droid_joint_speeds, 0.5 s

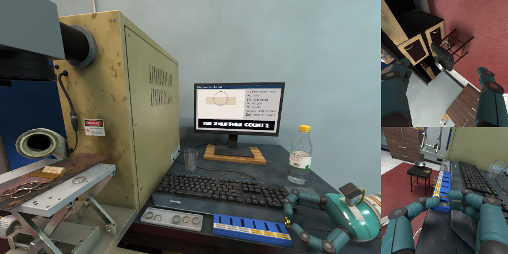R joints 44 93 -115 101 -120 -65 -110, 280 -399 794, 69 65 -31, 72 -64 27, 14, tips 0 -17 130, 12 13 130, -12 16 131. L joints -48 15 -4 98 -25 20 -2, 94 322 613, 82 -8 -57, -41 60 -68, 126, tips 0 75 145, 12 -74 147, -12 -74 147. Torso joints 468. Base. Head -36 12. Camera 183 -55 1072, 79 -58 -21, -59 -81 0

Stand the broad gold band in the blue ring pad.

[0.10, -0.01, -0.05, 0.10, 0.17, 0.15, -0.15, 1.00, 0.000, 0.000, 0.000, 0.000, 0.000, 0.000, 0.000, 0.000, 0.000, 0.00, 0.00, 0.00, 0.00, 0.00, 0.00, 0.00, 0.00, 0.000, 0.000, 0.000, 0.000, 0.000, 0.000, 0.000, 0.000, 0.000, -0.001, 0.000, 0.000, 0.000, 0.00, 0.00]
